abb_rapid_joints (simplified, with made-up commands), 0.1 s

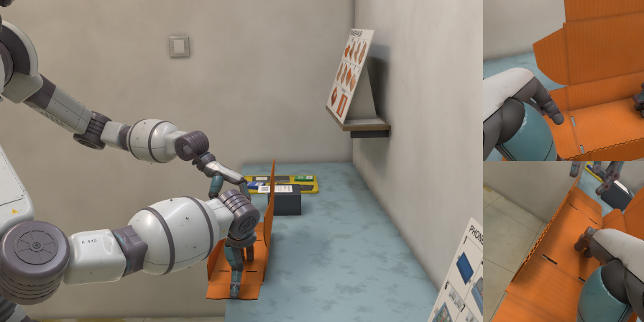R joints 51 41 -42 93 75 -63 -49, 672 -179 757, 4 0 -100, 27 96 1, 119, tips 22 -45 130, 30 159 130, 6 160 132. L joints 55 48 -53 106 49 -45 46, 691 112 834, -5 -44 -90, -98 19 -4, 38, tips 22 -17 154, 21 -98 155, 8 -54 93. Torso joints 496. Base. Camera 504 -1457 1388, 14 96 -24, 99 -15 -3
T_ROB_R: MoveAbsJ [51.1,41.3,-42.2,92.6,75.4,-62.7,-48.7], v10, fine, tool0;
T_ROB_R: g_MoveTo 119.0;
T_ROB_R: Set_thumb [21.6,-44.7,129.8];
T_ROB_R: Set_index [30.0,159.4,130.1];
T_ROB_R: Set_middle [6.3,160.4,131.6];
T_ROB_L: MoveAbsJ [55.1,47.8,-52.6,106.0,49.2,-44.9,45.9], v10, fine, tool0;
T_ROB_L: g_MoveTo 38.4;
T_ROB_L: Set_thumb [21.5,-17.3,153.6];
T_ROB_L: Set_index [21.4,-98.0,155.2];
T_ROB_L: Set_middle [8.4,-54.3,93.0];
Set_torso [495.7];
Set_base [0.0,0.0,0.0];

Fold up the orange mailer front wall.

T_ROB_R: MoveAbsJ [52.4,40.6,-44.1,91.3,73.3,-65.2,-48.1], v150, fine, tool0;
T_ROB_R: Set_thumb [20.6,-40.8,132.7];
T_ROB_R: Set_index [30.0,159.8,129.9];
T_ROB_R: Set_middle [10.2,140.5,140.5];
T_ROB_L: MoveAbsJ [58.8,45.1,-52.3,96.0,62.3,-40.5,36.8], v400, fine, tool0;
T_ROB_L: g_MoveTo 30.7;
T_ROB_L: Set_thumb [21.6,-22.8,152.6];
T_ROB_L: Set_index [22.0,-88.9,154.2];
T_ROB_L: Set_middle [8.4,-53.8,90.5];
Set_torso [494.7];
Set_base [0.1,0.1,0.0];
